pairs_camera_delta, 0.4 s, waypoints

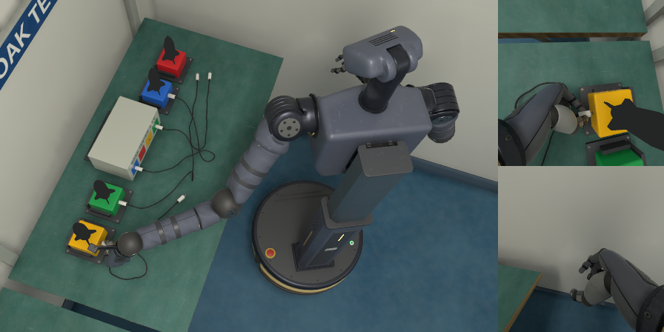R 332 -385 1819, -64 8 76, 37 -84 40, 23, tips 15 21 125, 15 73 125, 6 44 74, -10 40 66, -21 40 59. L -473 263 1591, -48 -33 81, 16 -94 -29, 0, tips 15 -37 124, 16 -58 126, 7 -45 62, -10 -43 56, -22 -42 51. Base. Camera 1635, 5 -40 -91

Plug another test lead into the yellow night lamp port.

R: position x=-1 y=+0 z=+0 rotation rx=+0.0 ry=+0.2 rz=+0.2 thumb thumb_x=+0 thumb_y=+0 thumb_z=+0 index index_x=+0 index_y=+0 index_z=+0 middle middle_x=+0 middle_y=+0 middle_z=+0 ring ring_x=+0 ring_y=+0 ring_z=+0 little little_x=+0 little_y=+0 little_z=+0 | L: position x=-8 y=-5 z=+2 rotation rx=-6.2 ry=-1.8 rz=+0.9 thumb thumb_x=+6 thumb_y=-30 thumb_z=-14 index index_x=+7 index_y=+31 index_z=-16 middle middle_x=+0 middle_y=+0 middle_z=+1 ring ring_x=+1 ring_y=+0 ring_z=-1 little little_x=+1 little_y=+0 little_z=+0 | base forward=+0 left=+0 turn_left=+0.0
